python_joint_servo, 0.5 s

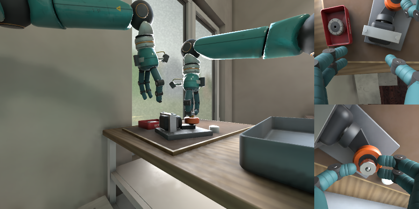R joints 125 41 -66 70 90 -101 77, 615 -49 72, 0 -1 -100, 94 -33 1, 31, tips 0 -24 130, 12 24 130, -12 24 130. L joints 139 62 -80 102 -84 84 -72, 574 84 141, 29 -9 -95, -77 -61 -17, 64, tips 0 41 146, 12 -40 146, -12 -41 147. Torso joints 253. Base. Head 8 0. Camera 173 12 113, 99 14 0, 14 -99 0
right.servo_j([2.185, 0.709, -1.159, 1.219, 1.572, -1.766, 1.335])
right.gripper.move(0.031)
right.move_thumb(0.000, -0.024, 0.130)
right.move_index(0.012, 0.024, 0.130)
right.move_middle(-0.012, 0.024, 0.130)
left.servo_j([2.421, 1.090, -1.389, 1.774, -1.470, 1.465, -1.260])
left.gripper.move(0.064)
left.move_thumb(0.000, 0.041, 0.146)
left.move_index(0.012, -0.040, 0.146)
left.move_middle(-0.012, -0.041, 0.147)
torso.move(0.253)
base.move(0.000, 0.000, 0.000)
head.move(0.140, 0.002)

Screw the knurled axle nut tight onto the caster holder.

right.servo_j([2.169, 0.708, -1.144, 1.224, 1.557, -1.771, 0.217])
right.gripper.move(0.030)
right.move_thumb(0.000, -0.025, 0.129)
left.servo_j([2.415, 1.089, -1.392, 1.775, -1.473, 1.460, -1.259])
torso.move(0.256)
